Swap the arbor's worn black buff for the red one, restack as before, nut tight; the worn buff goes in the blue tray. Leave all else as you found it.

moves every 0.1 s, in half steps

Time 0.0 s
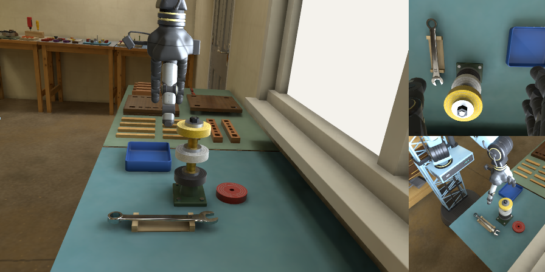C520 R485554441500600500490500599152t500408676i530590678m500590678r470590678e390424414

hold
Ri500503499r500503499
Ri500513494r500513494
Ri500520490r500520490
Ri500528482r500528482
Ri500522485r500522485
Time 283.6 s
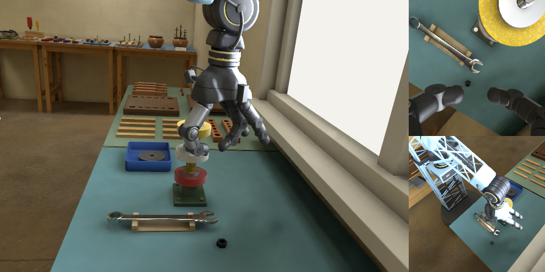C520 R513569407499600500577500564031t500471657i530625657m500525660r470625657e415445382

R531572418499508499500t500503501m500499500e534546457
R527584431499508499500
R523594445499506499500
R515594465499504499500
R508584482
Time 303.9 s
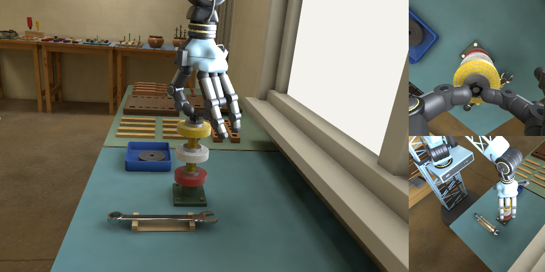C520 R501558436500600501571501430012t500481658i530595676m500516660r470601674e404431413

R501502501497598500500
R501502501499598501500
R501502501500598500500
R501502501499598499500m500495498
R501502501497598500500e499500523
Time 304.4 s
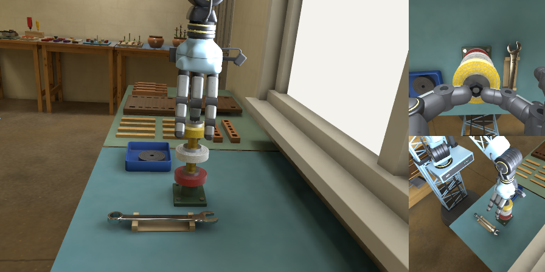C520 R501558436500600500493500400012t500481658i530595676m500516660r470601674e403430420

R503502500499598501500
R503504500500596500500
R503502500500594500500
R501502501500594500500
R501504501499594501500
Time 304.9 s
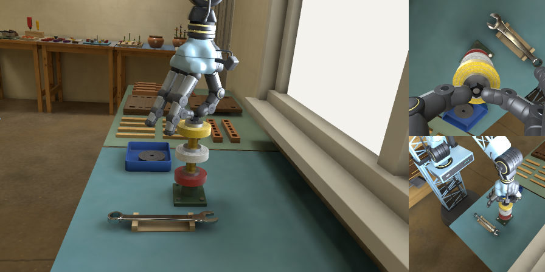C520 R501558436500600501421500439012t500481658i530595676m500516660r470601674e402430426

R501504501497592500500
R503502500499566501500
R501502499500532500500
hold
hold
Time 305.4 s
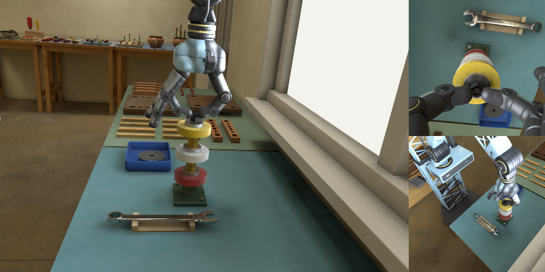C520 R501558436500600500402500482012t500482657i530595676m500517660r470601674e402430431

R500504500500496500500r500506497
R500504500500494500500t500501499m500497499r500503498
R500504500500494500500t500499500m500500501r500499500e502502509
R501504499500488500500m500501500r500496502e502502511
R501502501500458500500t500499500r500495503
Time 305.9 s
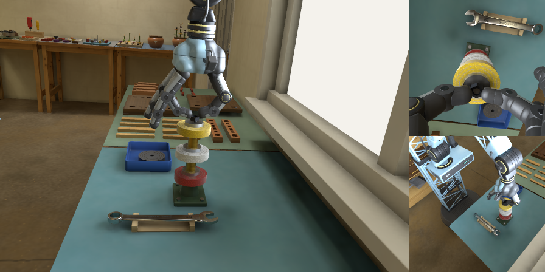C520 R501558436500600500402500478013t500481657i530595676m500517660r470602674e402430432

R500502500500426500500t500498500m500502500r500497502
R500502500500408500500t500497500i500505497m500503500r500502500
R500502500500404500500t500496500m500504500r500504498
R500500500500404500500i500505498r500505497
R500500500501406501500i500511495m500501500r500509494
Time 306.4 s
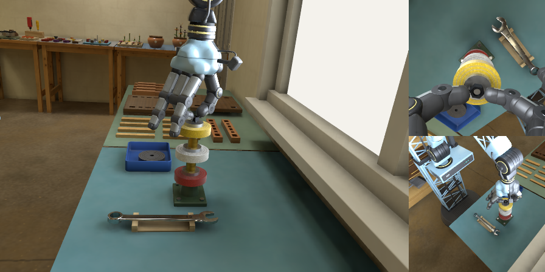C520 R501559436500600500443500418020t500478657i530599674m500521660r470602674e403430427

R500500500501406501500i500514492r500511492
R500500500503406500500i500516489r500517488e503500468
R500500500501406499500i500514490r500514490
R500498497501406499500i500512491
R500500500500406500500i500508494r500505496
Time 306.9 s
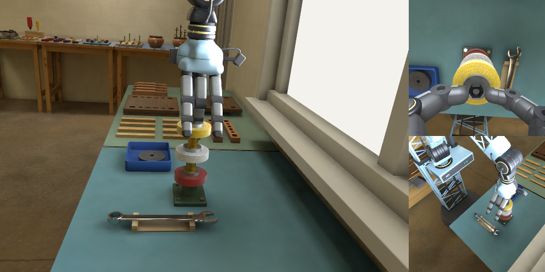C520 R501559436500600500522500402021t500477657i530621660m500521660r470618663e404430420

R500500500500404500500r500506495
R499500499501402501500r500506495
R500500500501400501500i500501499e505504463
R500500500501402499500
R500498500501402499500
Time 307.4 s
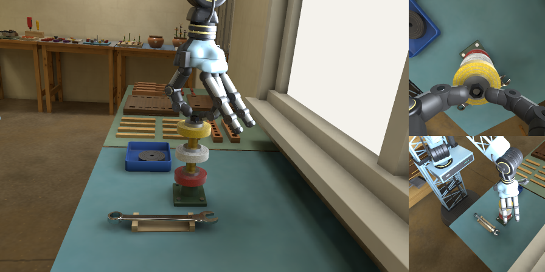C520 R501559436500600500588500453021t500477657i530623658m500521660r470623659e405431413

R500498500501402501500
R500500500501402501500i500502498
R500502500501402501500
R499500499501402499500
R500500500501402499500e506510462
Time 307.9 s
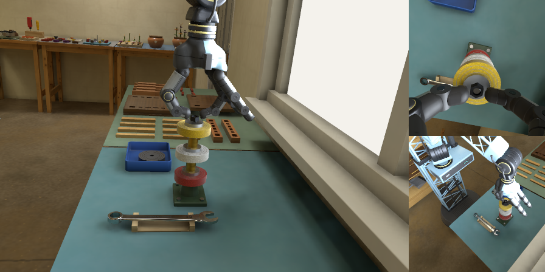C520 R501558436500600500593500537021t500477657i530623659m500521660r470623658e406432406

R500500500500402500500
R500500497500400500500
R500500500500400500500
R500500500500402500500
R500500500500402500500e511516455
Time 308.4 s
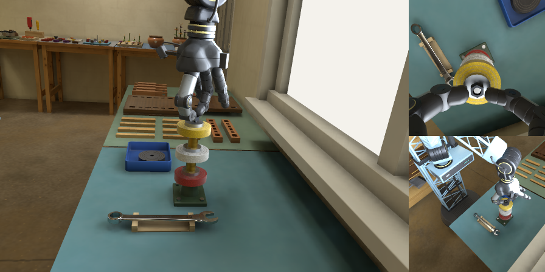C520 R501558436500600500532500595021t500477657i530623659m500521660r470623658e408435397

R500500500501402501500
R500500497501402501500
R500500500503402500500
R500500503501402499500
R500500500500404500500e514528450
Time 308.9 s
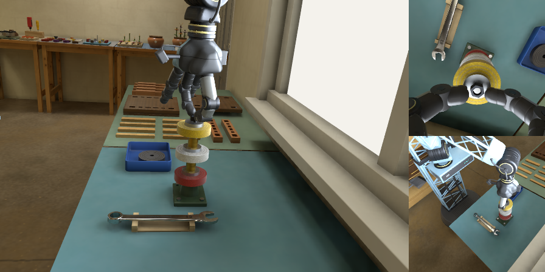C520 R501558436500600500448500586021t500477657i530623659m500521660r470623658e410440385

R501500499500406500500e519536443
R501500499500408500500
R500500500500406500500
R499500501500404500500e517538453
R500500500500402500500
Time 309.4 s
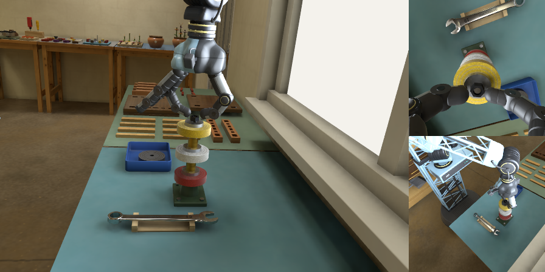C520 R501558436500600500402500519021t500477657i530623659m500521660r470623658e414448373

R501500499503416500500
R499500501500452500500
R499500501500484500500
hold
hold
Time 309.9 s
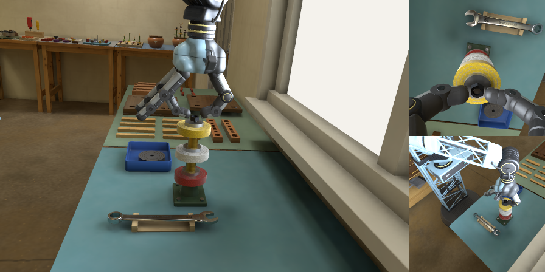C520 R501558436500600500402500480021t500477657i530623659m500521660r470623658e416453367

R501502499500504500500t500501500i500502498m500499500
Rt500504500m500496500
R500500500500506500500t500505500m500495500
R500498500500512500500m500495500
R499498501500544500500t500503501m500500501
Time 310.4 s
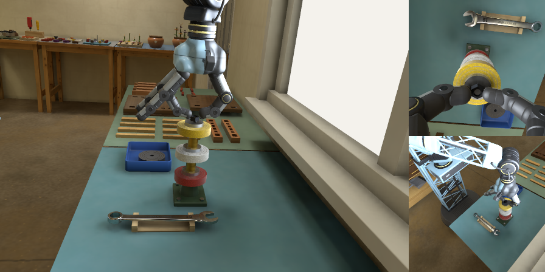C520 R501558436500600500401500485014t500481657i530622659m500518660r470623658e416452368

R499500501500576500500t500499500i500502498m500497499r500501499
R500502503500596500500t500500499i500499500m500495497r500498501e486466542
R501502501500598500500t500502498i500497502m500492496r500496503
R501500499500598500500i500497503m500493497r500495504
R501500499499598501500t500503498i500498501m500492497r500498502
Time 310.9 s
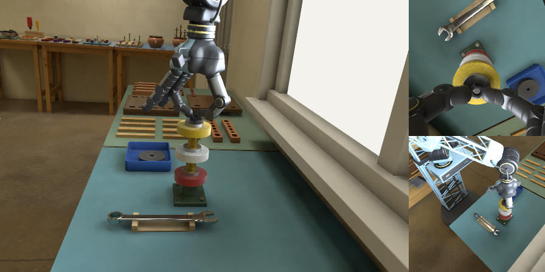C520 R501559436500600500418500558014t500481657i530615665m500518660r470616665e412444378

R501500499499600501500t500504498i500499500r500499500
R501502499500600500500i500498501m500491496r500499500e489476545
R501500499500598500500t500505498i500492505m500490496r500498501
R501502499500598500500i500492505m500489495r500492505
R501502499499598501500t500506497i500492505r500492505
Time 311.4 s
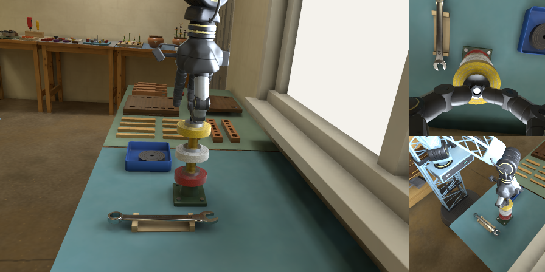C520 R501558436500600501491499600013t500481657i530609668m500517660r470612667e409438390

R499502499499600501500i500492505m500488494r500492505
R499502499499598501500i500492505r500492505e492486536
R499502499499598499500i500492504m500489495r500492504
R499502499500598500500i500494503
R500502500500600500500i500496502r500495502
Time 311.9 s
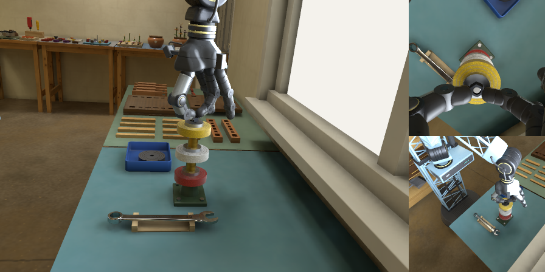C520 R501559436500600500570500571013t500481657i530598675m500517660r470599674e407434400

R500502500499598501500i500497501r500496502
R500502500497598500500t500505497i500497501m500491496e494492532
R499502501499598501500
R499502501500598500500m500493497
R499502501500598500500r500499500
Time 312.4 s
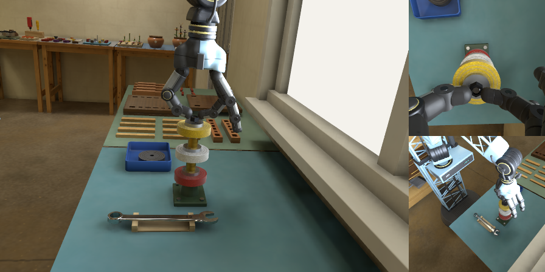C520 R501559436499600500600501492012t500481658i530595676m500516659r470595676e406432408

R499502501499598499500
R499502501499600501500
R501502501499600501500
R501502501500598500500e499496525
R501502501499598499500
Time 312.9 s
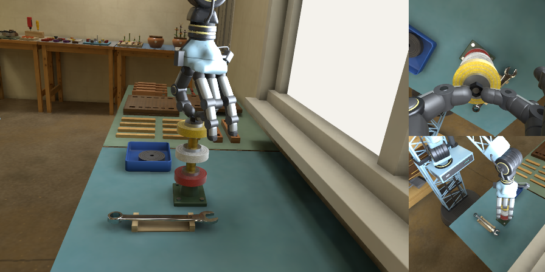C520 R501559436499600501558501419012t500481657i530594676m500516659r470594676e404430416

R501502501497598500500
R501502501497598500500
R501502501500596500500
R503502500500596500500e499502520
R503502500499594501500
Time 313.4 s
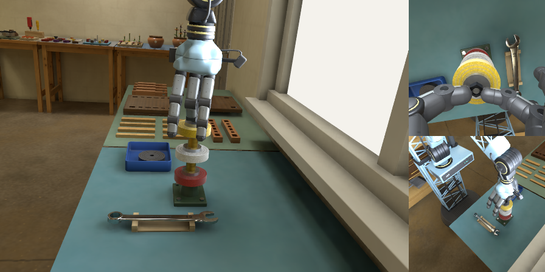C520 R501559436500600501485501401012t500481657i530594676m500516659r470594676e403430423

R503502500499594501500m500494498
R503502500499594499500
R503502500499594499500
R503502500499594501500
R503502500499592501500
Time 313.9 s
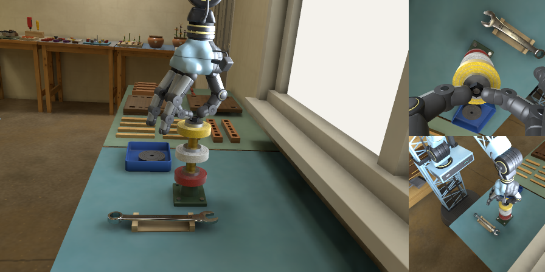C520 R501559436500600500413500451012t500481657i530594676m500516660r470594676e402430430

R501502499499570501500
R501502499500536500500
hold
hold
R501502499499496499500t500503498m500496498
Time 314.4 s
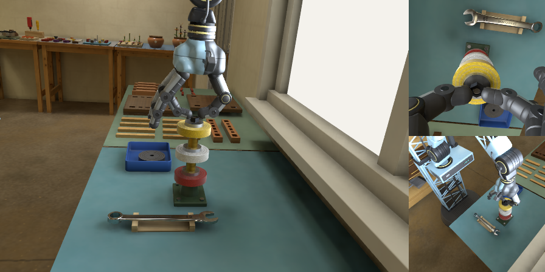C520 R501559436499600500402500482012t500481657i530594676m500516660r470594676e402430433

R501502499499494499500t500501500m500499500
R501502499500494500500t500499500m500501500
R501502499500488500500
R501502499500458500500t500498500m500501500e504500480
R500502500500426500500t500498500m500501500
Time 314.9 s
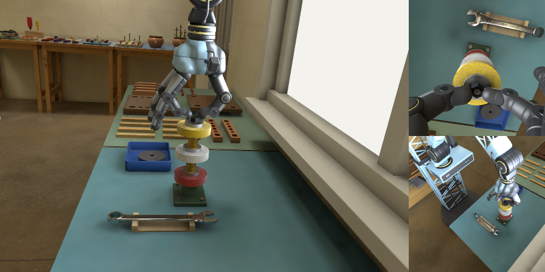C520 R501559436500600500405500469014t500481657i530594676m500518660r470594676e402430431

R500502497501410501500t500496500m500503500
R500502500501406501500m500503500
R500500500501406499500m500503500
R500498500501406499500i500513494m500501500r500513494
R500498500501406499500i500520489r500517491
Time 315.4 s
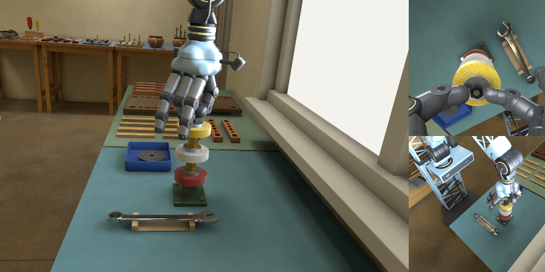C520 R501559436500600500457500410021t500477657i530597675m500521660r470596675e403430425

R500500500501406501500t500500501i500522486r500517490
R500500500501404501500i500515489r500516489
R499500499500404500500i500512491r500514490e505502466
R500500500501402499500i500508494r500511492
R500500500501402499500i500505496r500506495
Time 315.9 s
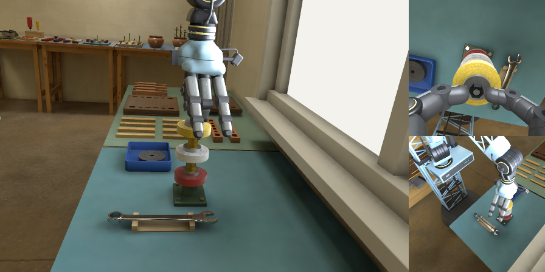C520 R501559436500600500539500408021t500477658i530623659m500521660r470622659e404430418

R500500500501402501500
R499500501501402501500r500501499
R500500500501402501500i500502498r500502498
R500500500501402499500r500503497
R500500500501402499500
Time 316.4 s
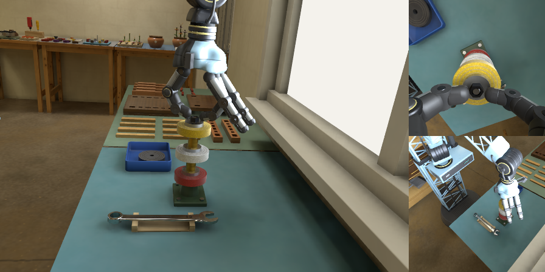C520 R501559436500600500595500470021t500477658i530622659m500521660r470622659e405431411

R499500499500400500500e506506462
R500500497500400500500i500503497
R501500499501402501500
R500498500501402501500
R500500500500402500500
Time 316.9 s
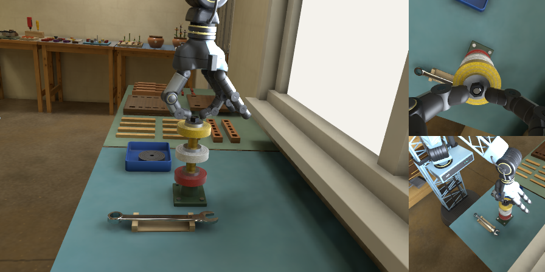C520 R501559436500600500589500546021t500477658i530622659m500521660r470622659e407433402

R500500500501402499500
R500500500501402499500e508516458
R500500500501402501500
R499500499500402500500
R500498500500402500500
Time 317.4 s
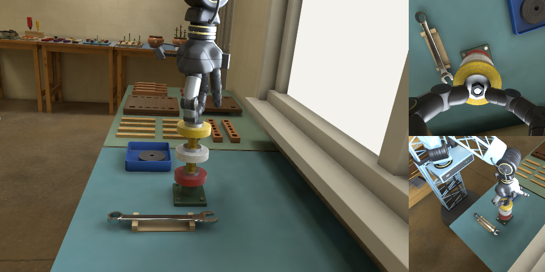C520 R501559436500600500514500599021t500477658i530622659m500521660r470622659e409437392

R500500500500402500500
R501500499501402501500e514526453
R500500500501402501500
R500500500501426499500
R500500500500462500500
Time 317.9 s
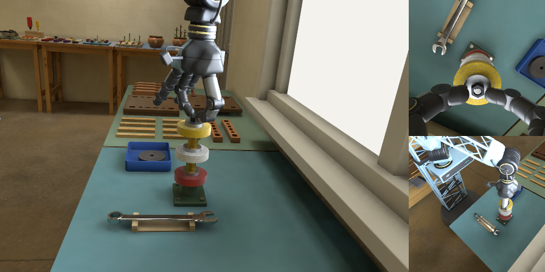C520 R501559436500600500437500578021t500477658i530622659m500521660r470622659e411442382

hold
hold
hold
R500500500500504500500t500502500i500503497m500498500r500503497
Rt500505500m500495500
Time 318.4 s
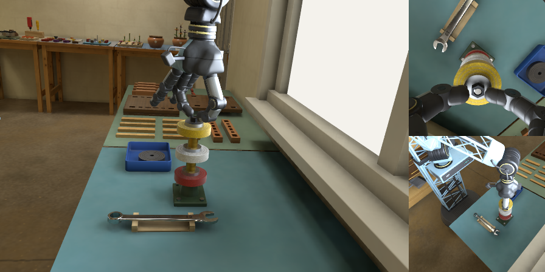C520 R501559436499600500434500576020t500477658i530622659m500521660r470622659e412442382

R500500500500506500500
R500500500500512500500t500501500i500503497m500499500r500503497
R500500500500544500500t500500499i500502498m500498498r500502498
R500502500500576500500t500500499i500499500m500496498r500499500
R500500500499596499500t500502499i500499501m500495498r500499501e489478539
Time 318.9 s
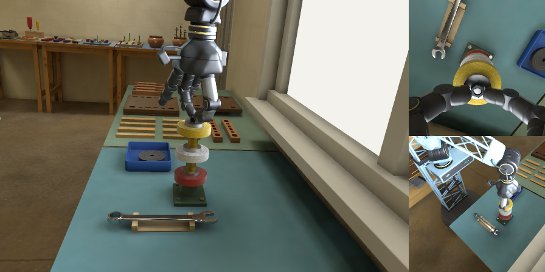C520 R501559436499600500459499591015t500481657i530620661m500518659r470620661e410440386

R500500500499598499500t500502499i500499501r500499501
R501500499500598500500t500503499i500499500m500494498r500499500
R500500500500598500500t500503498i500498501m500493497r500498502
R500502500500600500500t500504498i500497502m500492497r500497502
R500502500499600501500t500505498i500492505r500493505
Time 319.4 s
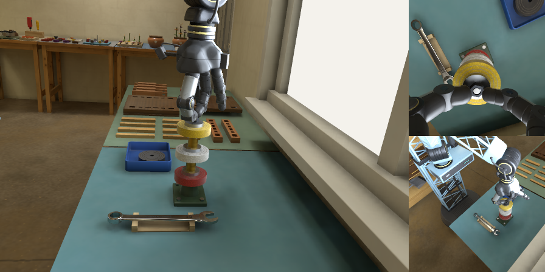C520 R501559436500600500534500594014t500480658i530616664m500518659r470617664e408435396

R500502500499598501500t500505497m500491496
R500502500500598500500t500506497i500492505m500490496r500492505e494490532
R500502500500598500500i500492505r500493504
R500502500500598500500t500507496i500492505m500489495r500493504
R500502500499598501500i500492505r500492504
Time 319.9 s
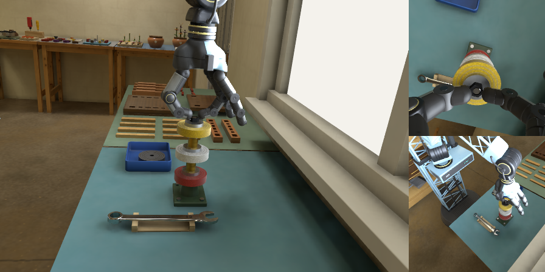C520 R501559436500600501597500526014t500480658i530604671m500517660r470606671e406432405

R500502500497598500500i500492504r500492504
R500502500497598500500r500493504
R500502500499598499500r500494503e496494525
R500502500500598500500i500497501
R500502500500598500500
